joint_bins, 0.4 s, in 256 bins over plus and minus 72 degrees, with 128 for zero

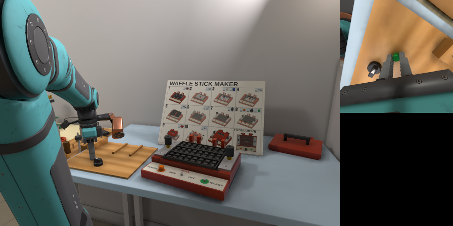R joints -20 -25 136 0 69 80, 363 107 15, 0 0 -100, 87 50 0, 16. Camera -349 -310 368, 96 14 -24, 14 -99 -2

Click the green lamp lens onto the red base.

138 121 124 128 138 118 0
